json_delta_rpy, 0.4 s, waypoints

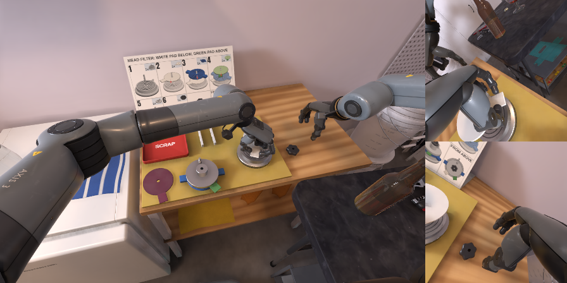R 569 -377 137, 0 0 -100, 100 0 0, 64, tips 17 7 124, 27 87 125, 6 87 125, -13 40 66. L 506 -183 102, 1 1 -100, 21 98 1, 12, tips 18 -26 108, 25 -63 110, 6 -45 63, -13 -42 57. Base. Head -5 50. Camera 127 -7 627, 64 -6 -77, -9 -100 0

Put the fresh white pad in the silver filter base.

{"right": {"position": {"x": -0.1, "y": 0.0, "z": 0.0}, "grip": 0.67, "thumb": {"thumb_x": -0.1, "thumb_y": 0.1, "thumb_z": 0.0}, "index": {"index_x": -0.3, "index_y": 0.6, "index_z": -0.3}, "middle": {"middle_x": 0.0, "middle_y": -0.3, "middle_z": 0.1}, "ring": {"ring_x": -0.2, "ring_y": 0.0, "ring_z": 0.1}}, "left": {"position": {"x": 0.1, "y": 0.0, "z": -7.6}, "rotation": {"roll": 0.0, "pitch": -0.1, "yaw": 0.0}, "grip": 0.00, "thumb": {"thumb_x": 0.8, "thumb_y": -6.7, "thumb_z": -3.8}, "index": {"index_x": -1.0, "index_y": 11.2, "index_z": -5.5}, "middle": {"middle_x": 0.0, "middle_y": 0.0, "middle_z": -0.1}, "ring": {"ring_x": 0.2, "ring_y": 0.8, "ring_z": 0.7}}, "head": {"pan": 0.0, "tilt": -0.1}}
